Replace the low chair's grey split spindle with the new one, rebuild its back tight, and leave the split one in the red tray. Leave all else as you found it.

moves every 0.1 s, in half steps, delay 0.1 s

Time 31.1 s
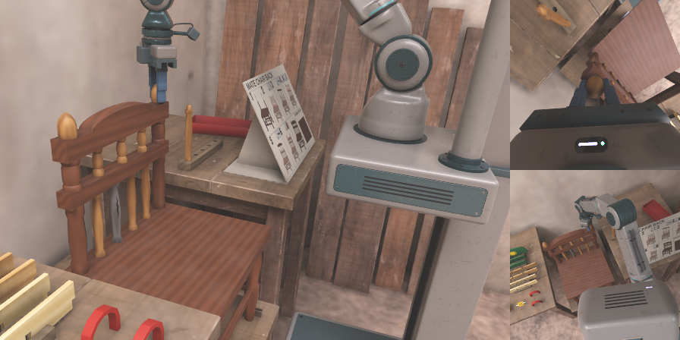C522 R445561502500600500557500418030e520456506

R501500502500380500500
R501500502500382500500
R501500502502382499500
R501500502502380499500
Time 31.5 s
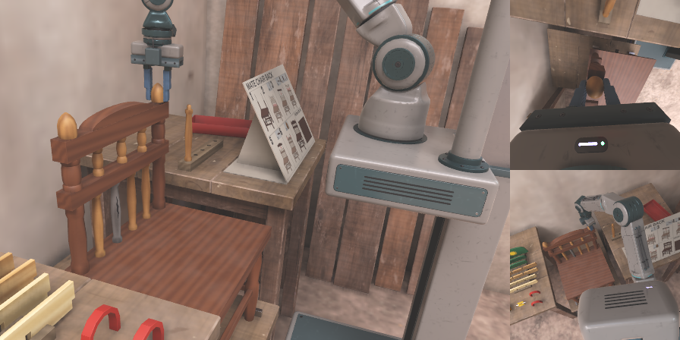C522 R445561502500600500600500493030e521458513

R501502502500380500500
R501502502499398498508
R501502502501480497500
R501502502500570500514
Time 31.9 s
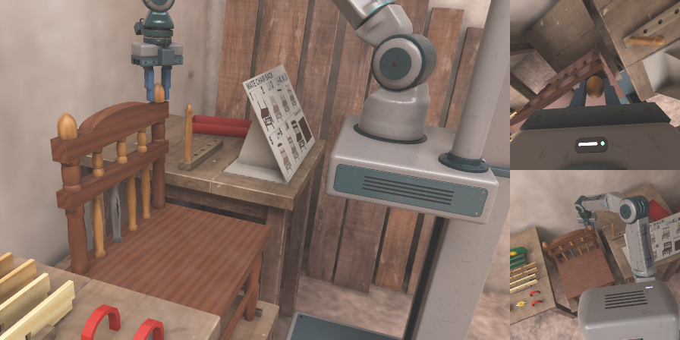C522 R445561502501600500570500572030e521461521

R501502502501612502500
R502498499500620500500
R502498499500620500500
R499498498500620500500
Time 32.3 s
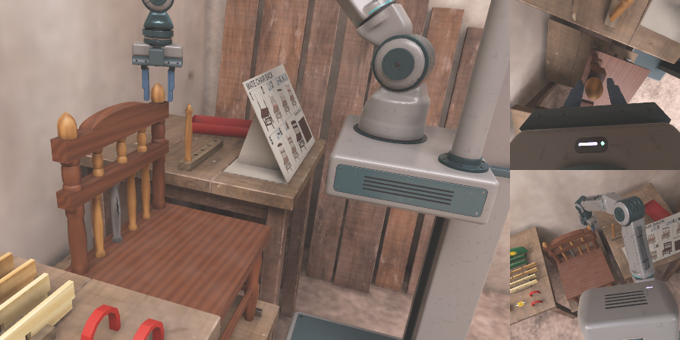C522 R446561503501600500599499510044e521458515

R499500498500620500500
R499500498501618502500e498492471
R500500500499618503500
R501498502498620501500
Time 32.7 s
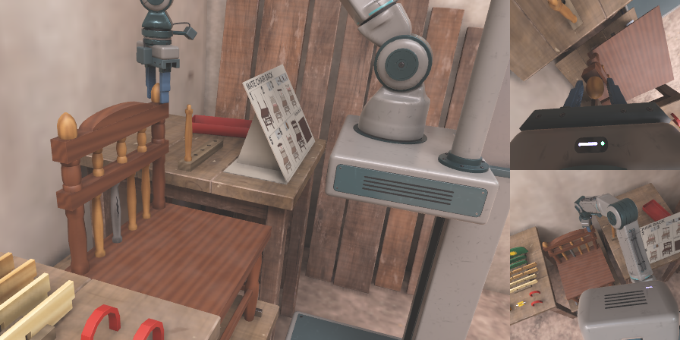C522 R445561502501600500570500429044e520456507

R500498500500620500500
R500500500500620500500
R500500500498620501500
R501500502498618501500
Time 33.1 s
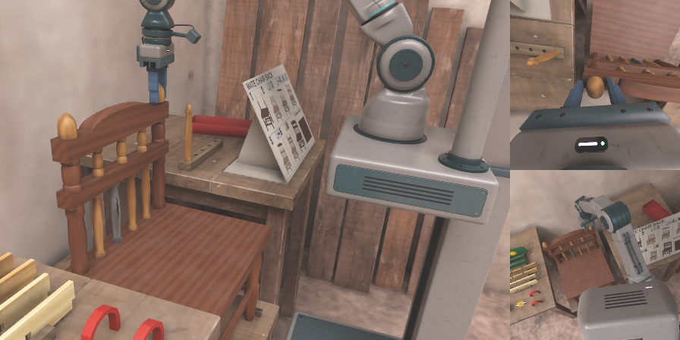C522 R446561502500600500477500403044e519455499

R500500500500618500500
R499500498500602500482
R500498500500520500500
R501500502500432500500
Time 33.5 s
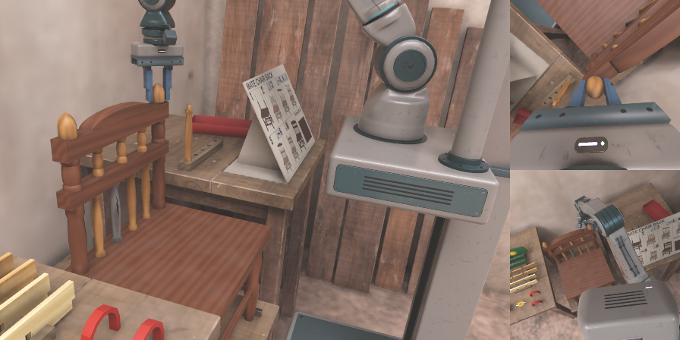C522 R445561502500600500416500445031e518454492

R501500502500388500500
R501500502502380499500
R501500502502380499495
R501500502500380500500
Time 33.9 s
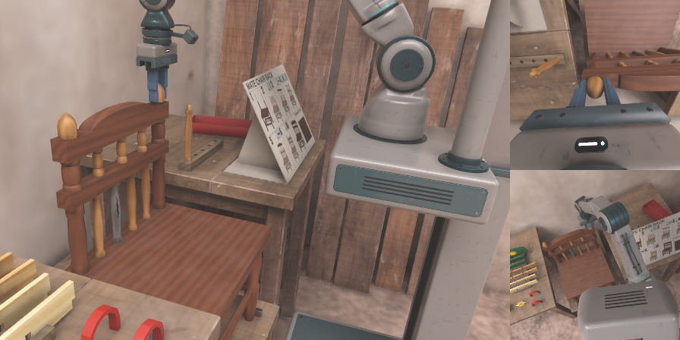C522 R445561502500600500482500402031e519454498

R501500502502380499500
R501500502502380499500
R501500502502380499500
R501500502502380499500
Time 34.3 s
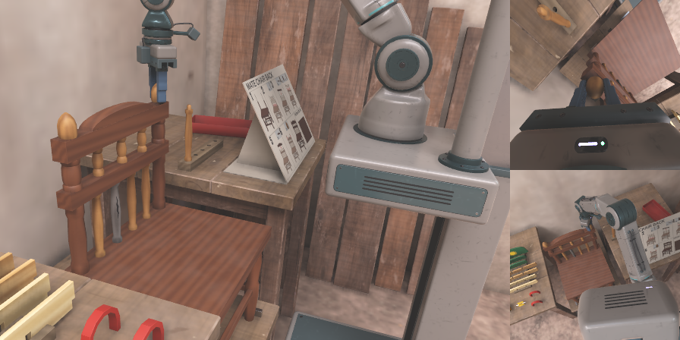C522 R445561502500600500566500425031e520455505

R501500502502382499500
R501498502500382500500
R501498502500380500500
R503498501502380499500
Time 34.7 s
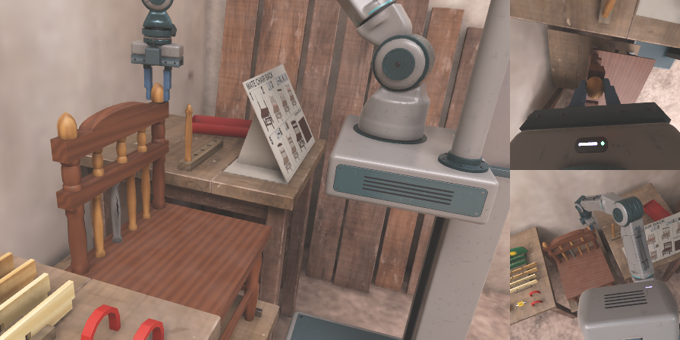C522 R445561502500600500600500504030e521458513

R502496499502380499500e502520544
R503498501501390497500
R503498501499432498500
R503500501500476500500
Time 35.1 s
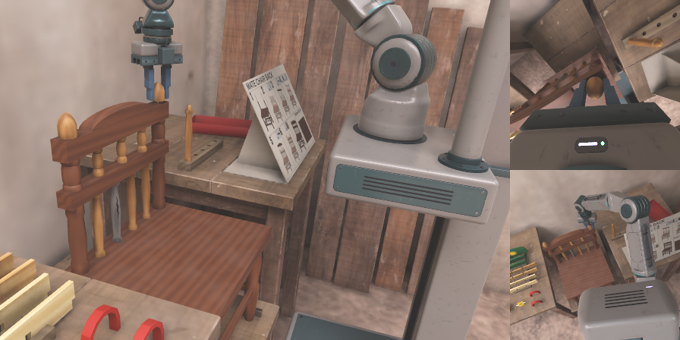C522 R445561502500600500565499576030e521461522

R503500501500496500500
hold
hold
R504480500499504498500
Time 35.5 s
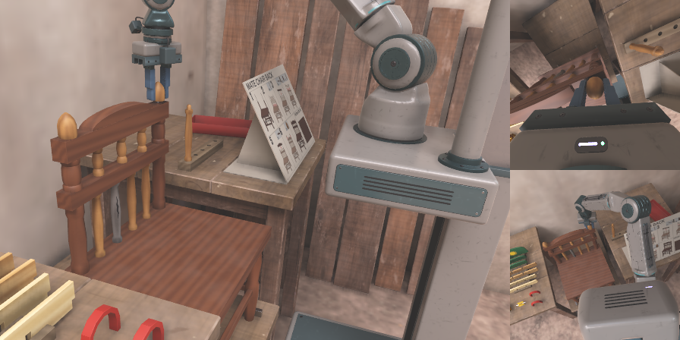C522 R445560502500600500561500580030e522462523

R508462495500512500492
R524468482500538500500
R539488468500564500490
R548502457500584500500
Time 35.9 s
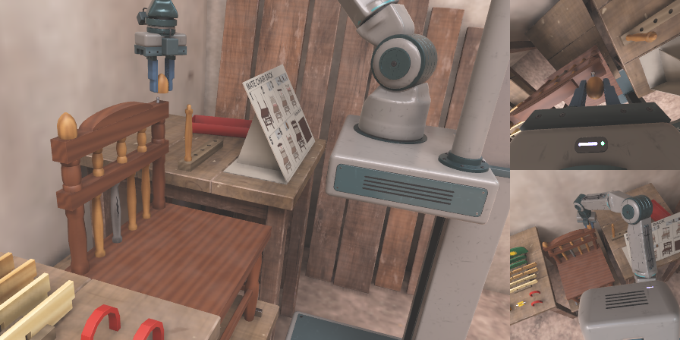C522 R449555500500600500575500566030e524458521

R555506453500596500500
R557510451500600500500
R554518451500602500500
R546530456498602501500
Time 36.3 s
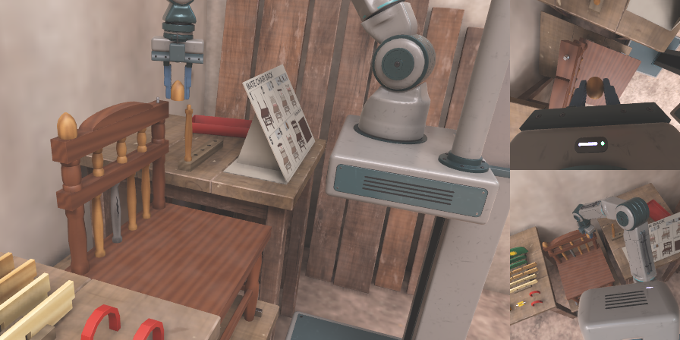C522 R461557490500600501600500501030e530449510

R536540460498602501500
R526556462499602498500
R513574465500602500500
R501592468498602501500
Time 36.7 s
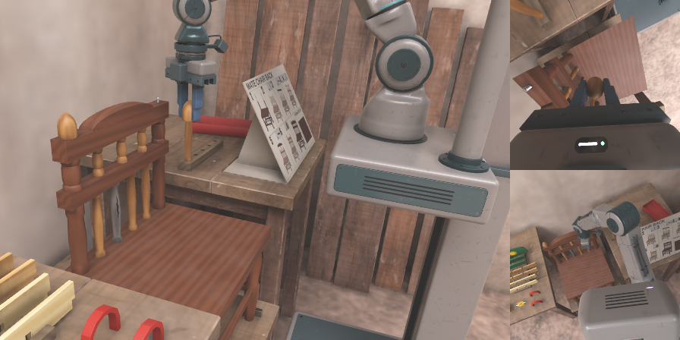C522 R468568481501600500573500431030e529447499

R496602472498602501500
R493608474500602500500
R490612473501598502500
R493620478501580502500
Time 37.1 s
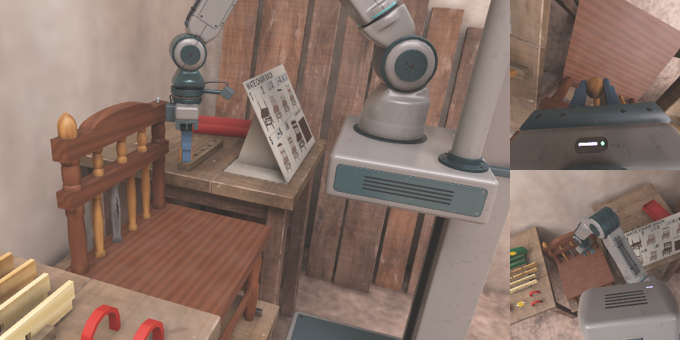C522 R467587476501600500514500401030e516456488

R493624485499558503500
R496624493498532501500
R499616498500512500500
R500594500
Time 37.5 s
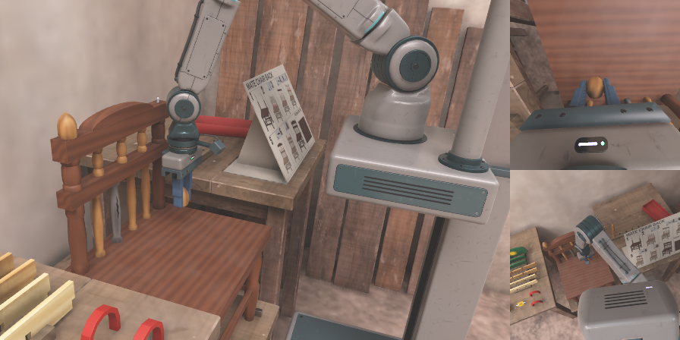C522 R466617472501600500468501405030e501475478

R500570500
R500548500
R500534500
R500518500
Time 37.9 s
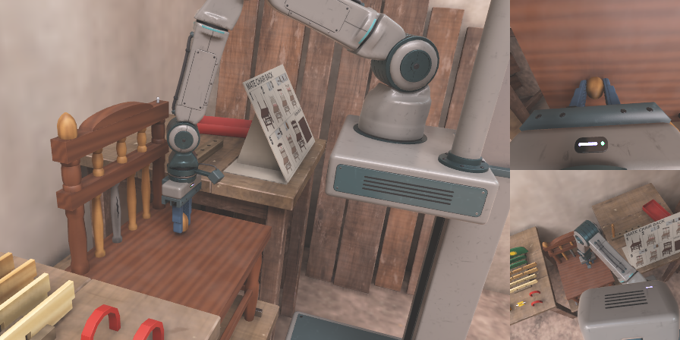C522 R466631472501600501468501405030e494488477

hold
hold
R500500500
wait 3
R500500500500500500522
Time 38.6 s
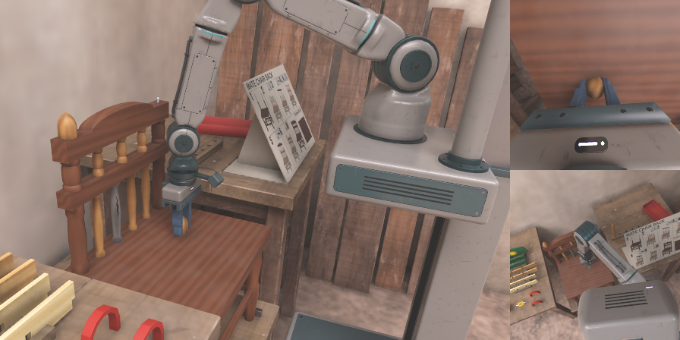C522 R466633472501600500468501405030e493490476

hold
hold
hold
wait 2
R500474500
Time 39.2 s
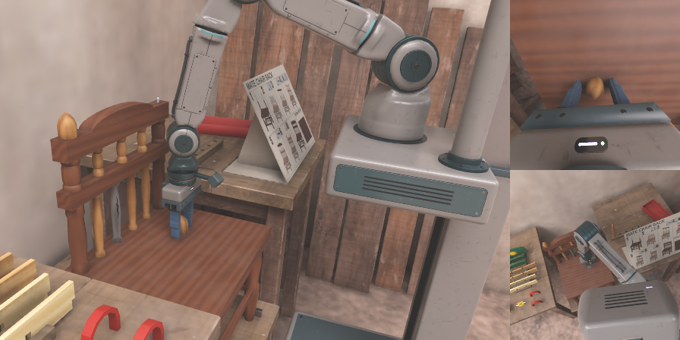C522 R466633472501600500468501405052e493490476

R501444497500502500500
R497414488498514501500
R493396474500528500500
R486388457500546500500
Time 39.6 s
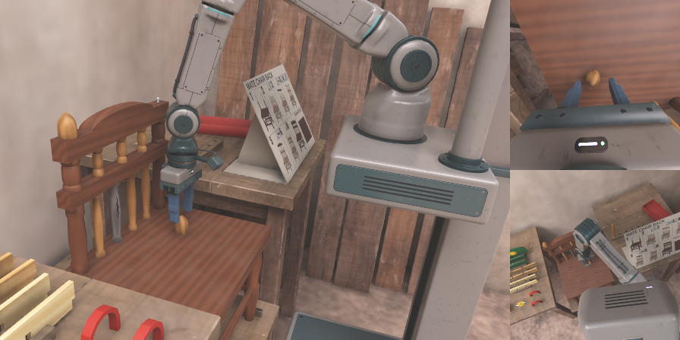C522 R465619470500600500461500408052e498481476

R483390440500560500500
R480390436500566500500
R479390435499566498500
R479390435499568498500
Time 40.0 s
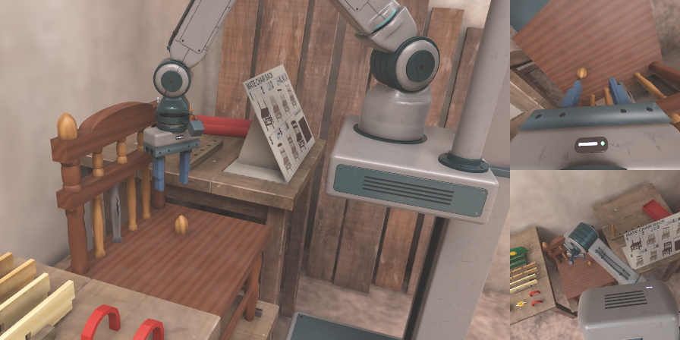C522 R461595458500600500425500433052e510465466

R479392435500568500500
R479392435500568500500
R476392437500568500500
R462398441500576500500
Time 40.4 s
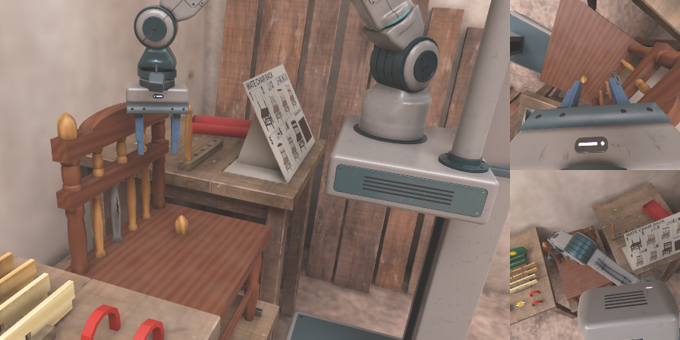C522 R457574445500600500404500472052e522457455

R443410444500584500500
R414432455500590500500
R393452467500592500500
R389468476500586500500
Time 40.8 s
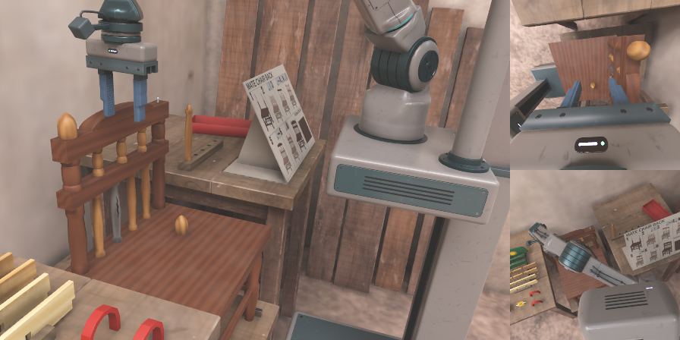C522 R445554434501600500406500533052e524459447

R399480484498576501500
R425488491498556501500
R450494496500536500500
R476498499500518500500
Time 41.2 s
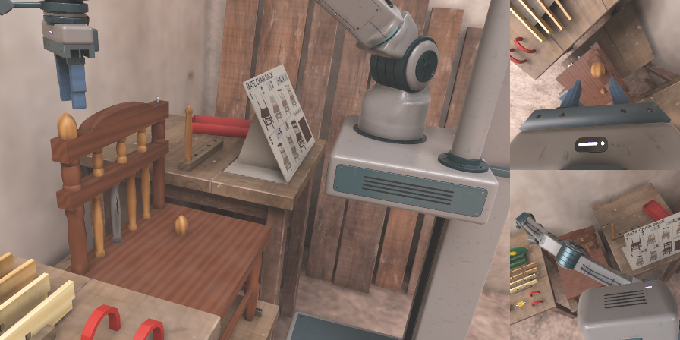C522 R423548429501600500439501580052e510477445

R491502501
hold
hold
R498530501499500503496
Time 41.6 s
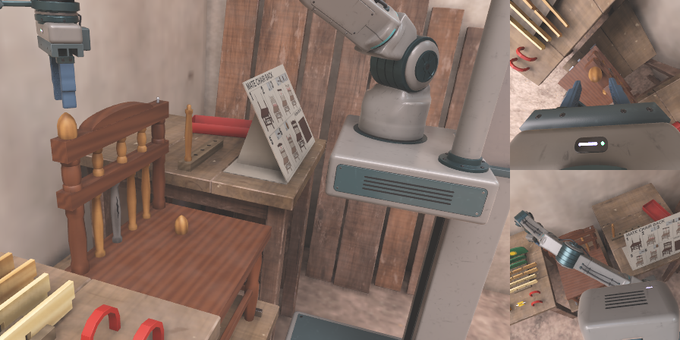C522 R421548429501600500443501582052e507481445

R498560501499500503492
R500568500500500500500
R500558500500492500482
R501534502500450500500
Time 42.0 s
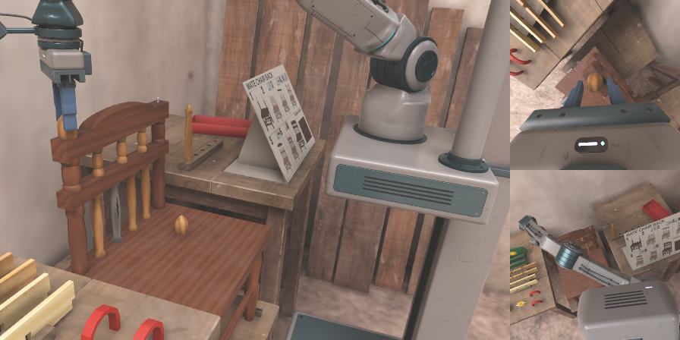C522 R421559429500600500443501582032e506483444

R501520502502406499500
R500516500502384499500
R500510500502380499494
R501508502500378500500
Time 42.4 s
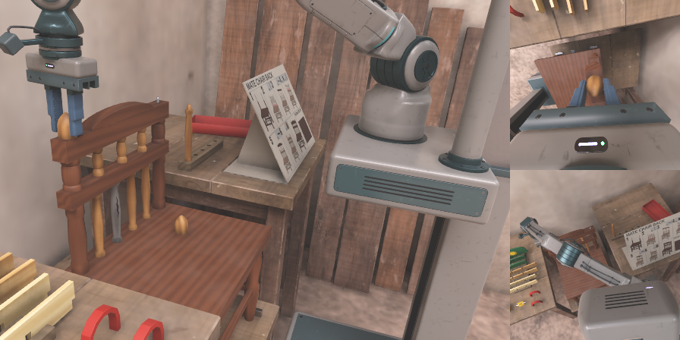C522 R421561429500600500404500528031e505483446

R501508502500378500500
R501508502502378499500
R501508502502380499500
R498508501502380499500
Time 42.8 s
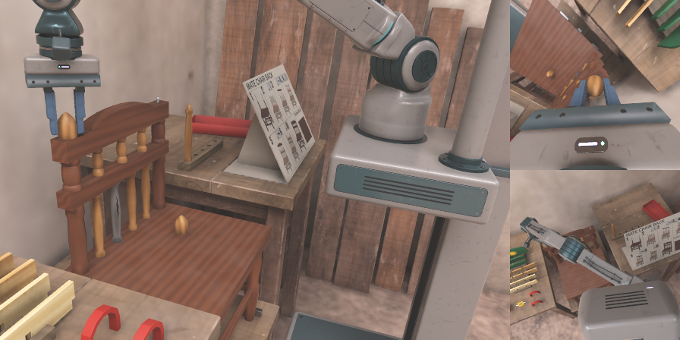C522 R421561429500600499412500452030e504481451

R498508501502378499500
R498508501502378499500
R498508501502380499500
R498508501500380500500
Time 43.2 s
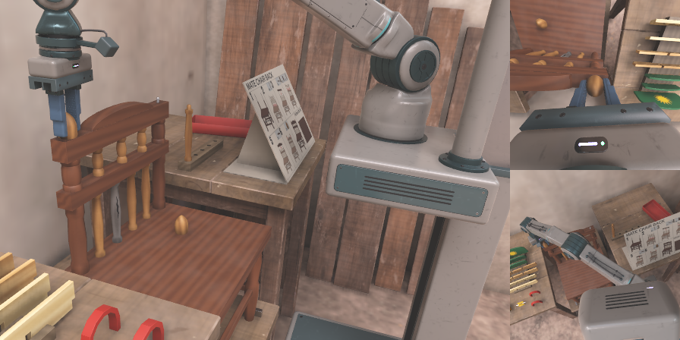C522 R421561429500600500483500401030e502481455

R498508501500378500500
R498508501502378499500
R498508501502380499500
R498508501500380500500
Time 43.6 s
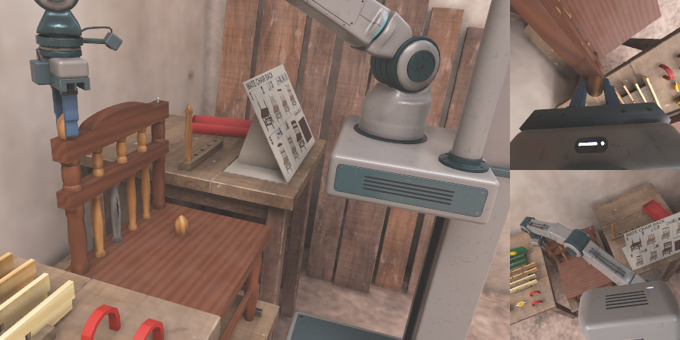C522 R421561429500600500574499433030e501481460

R500508500500378500500
R500508500500378500500
R500508500502380499500
R498508501500380500500
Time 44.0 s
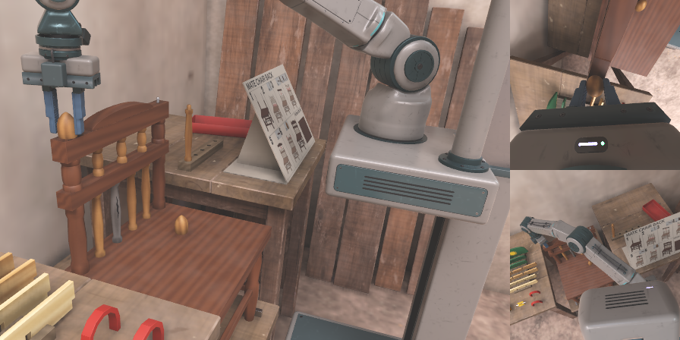C522 R421561429501600499599499516030e499482464

R498508501500378500500
R500508500500378500500
R500508500500380500500
R500508500500380500500
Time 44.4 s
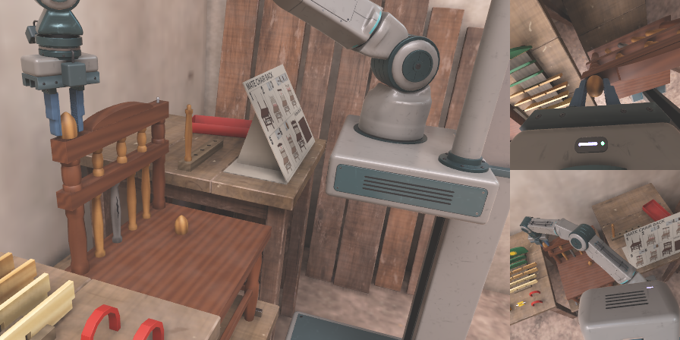C522 R421561429501600500549500587030e497484468

R501508502500394500508
R501508502500478500500
R501508502500568500514
R500506500500610500500
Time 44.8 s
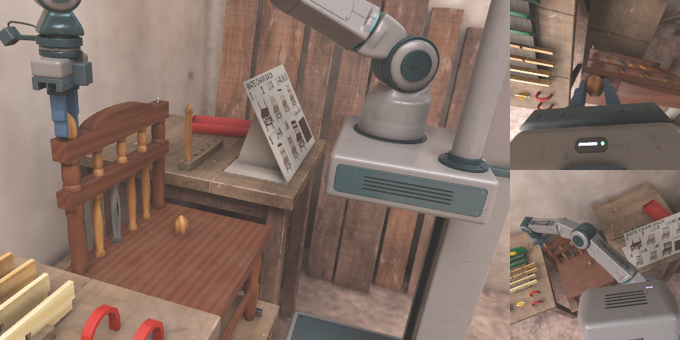C522 R421561429501600499512501599044e496485471

R498498501500620500500
R499496503500620500500
R500498500500620500500
R500500500500620500500
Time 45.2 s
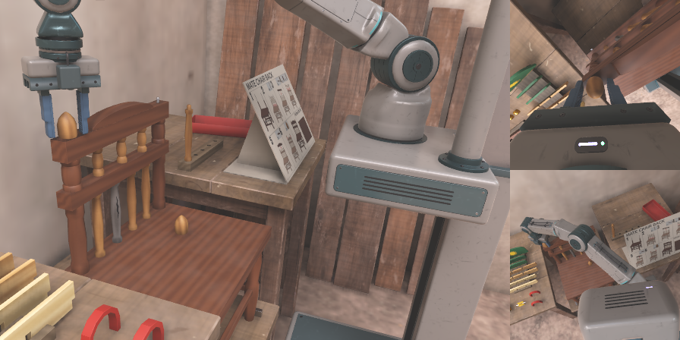C522 R421562429500600500584500554044e498483467

R500500500500618500500
R501500502500618500500
R500500500498620501500
R500500500498620501500
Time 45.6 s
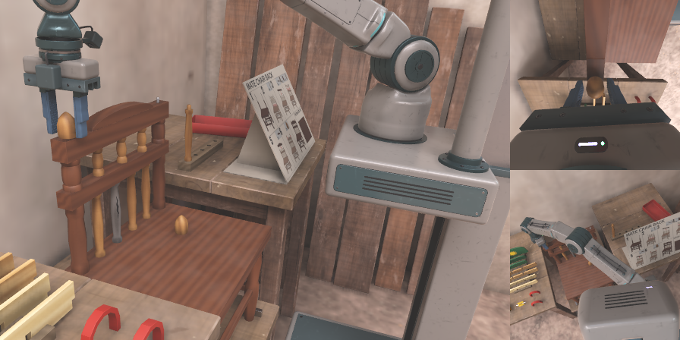C522 R421562429500600500595500468044e499482463

R500498500499620498500
R500500500499620498500
R501500502500618500500
R503500501500618500500
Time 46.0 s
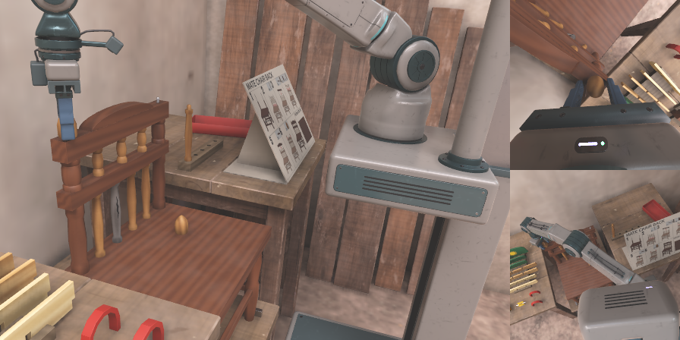C522 R421562429501600500534499406044e501482459

R500500500500620500500
R500500500500620500500
R500500500500618500500
R501498502498618501500
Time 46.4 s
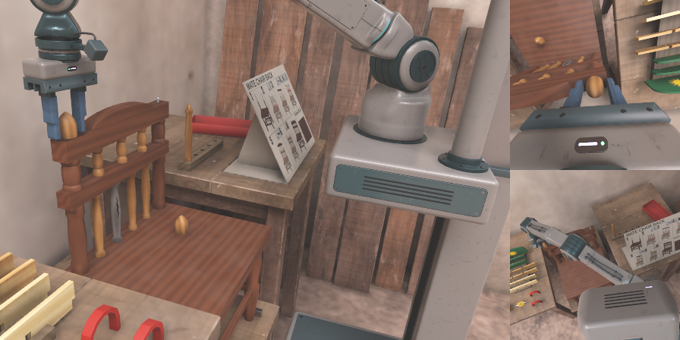C522 R421562429501600500448500415044e503482454

R500500500498620501500
R500500500499620498500
R502500499499618498500
R500500500500620500500
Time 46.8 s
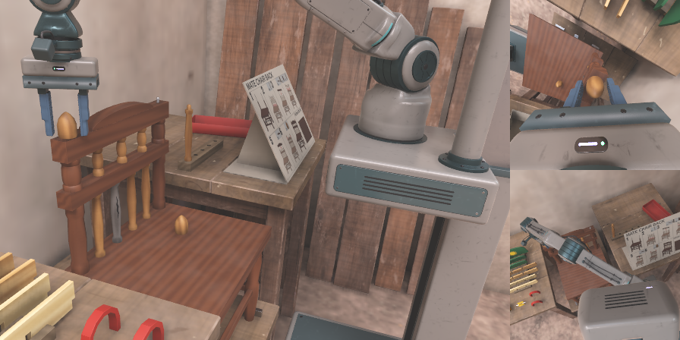C522 R421562429501600499401501488044e504482450

R500500500500620500500
R500500500500618500500
R501500502500610500500
R501500502500570500500
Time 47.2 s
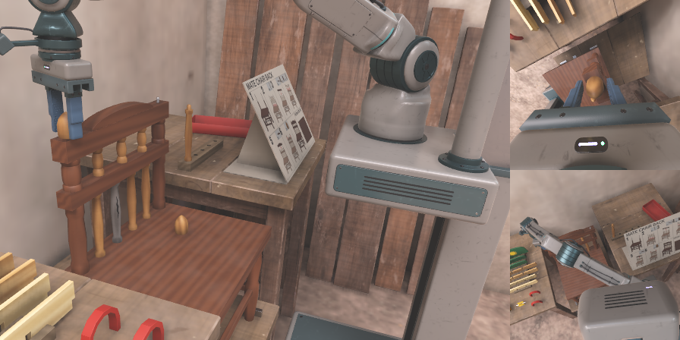C522 R421562429501600499428501569044e505484446

R500500500500526500500
hold
hold
R500498500501450502482
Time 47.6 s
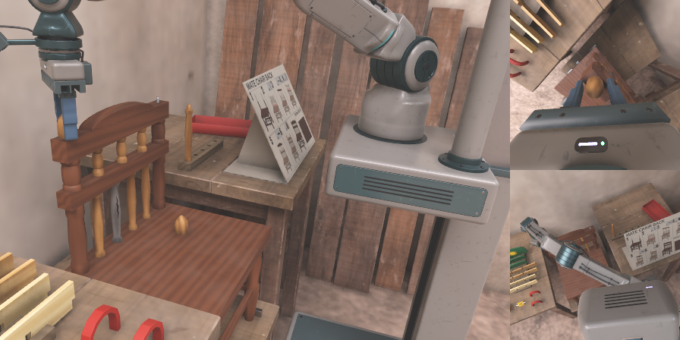C522 R421562429501600499444501583044e505484445

R500498500501400502500
R501498502500380500500
R501500502500380500500
R501500502500380500500
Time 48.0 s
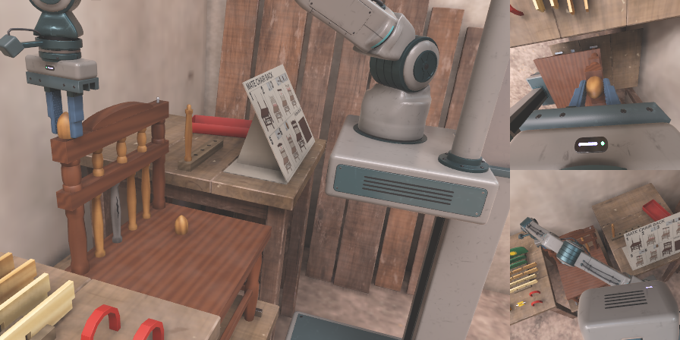C522 R421562429500600500404501527031e505483447

R501500502500380500495
R501500502500382500500e495496515
R501500502500382500500
R501500502500380500500
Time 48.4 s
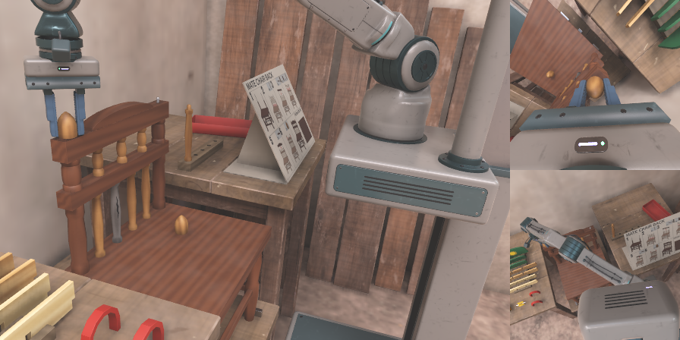C522 R421562429500600499418500442031e504482451

R500500500500380500500
R500500500501380502500
R500500500501380502500
R500500500500380500500
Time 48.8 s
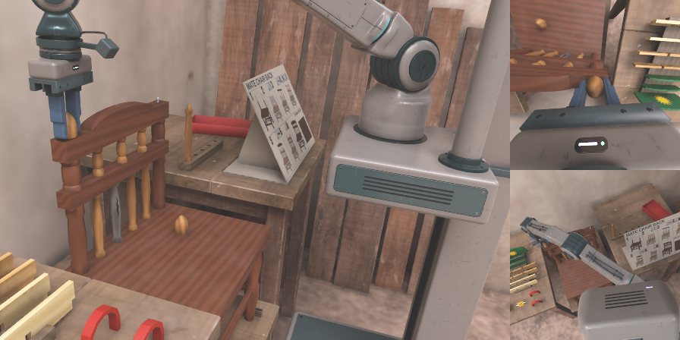C522 R421562429500600499495499400031e502481456

R498500501502380499500
R498500501502382499500
R498500501501382502500
R500500500501380502500
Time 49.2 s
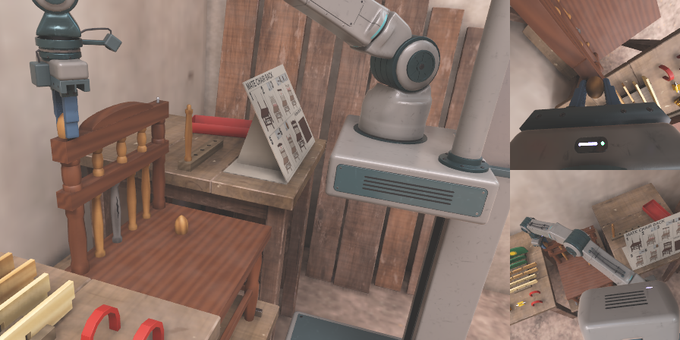C522 R421562429501600500574499433031e500482460

R500500500500380500500
R500500500500380500500
R500500500500380500500
R500500500500380500500
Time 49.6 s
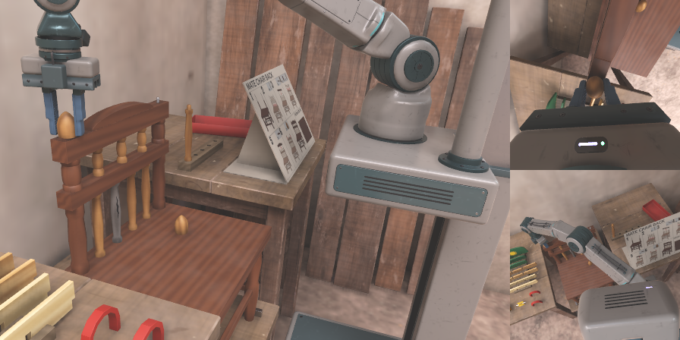C522 R421562429501600500599499517031e499482465

R500500500500382500500
R500500500500382500500
R500500500500380500500
R501500502500380500500
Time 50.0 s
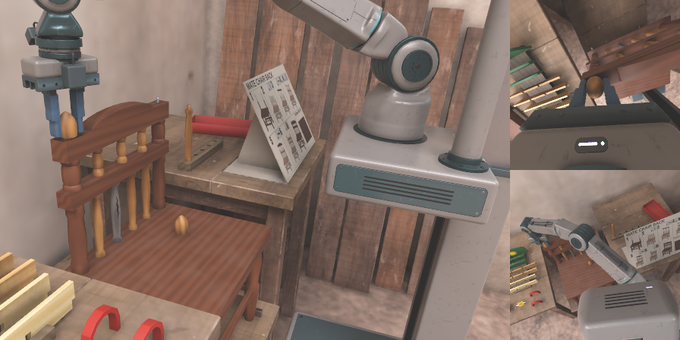C522 R421562429501600500549500587031e497484469

R501500502500396500507
R501500502500480500500
R501500502500570500513
R501500502500612500500
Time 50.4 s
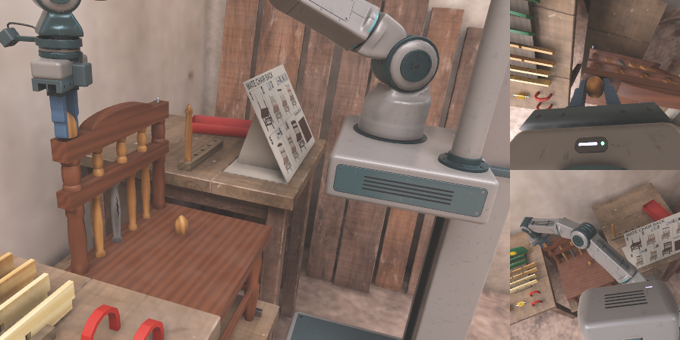C522 R421562429501600500511500599043e496485471

R501498497500620500500
R500498500500620500500
R500500500500620500500
R501500502500620500500
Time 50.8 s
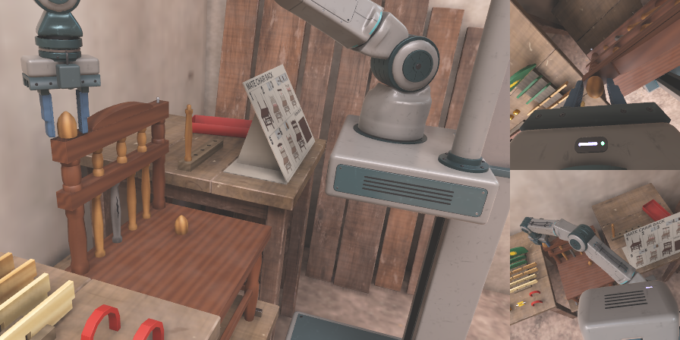C522 R421561429501600500578500563044e498483467

R500500500500618500500
R500498500498618501500
R500498500498620501500
R500498500500620500500
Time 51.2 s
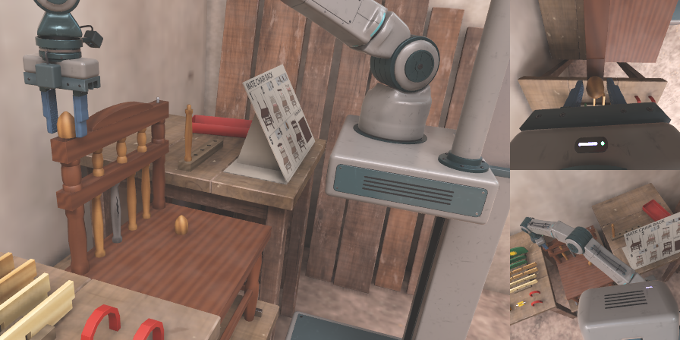C522 R421562429500600500598499479044e500482463

R502500499499620498500
R500502500499618498500
R501500502500618500500
R500500500500620500500
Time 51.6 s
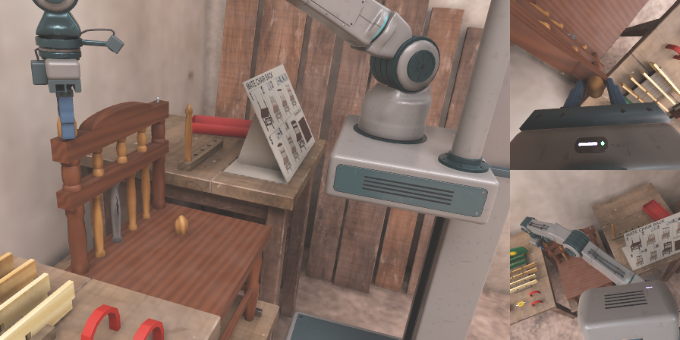C522 R421562429501600499534499406044e501481459

R500498500500620500500
R500500500500618500500
R501500502500618500500
R501500502498620501500
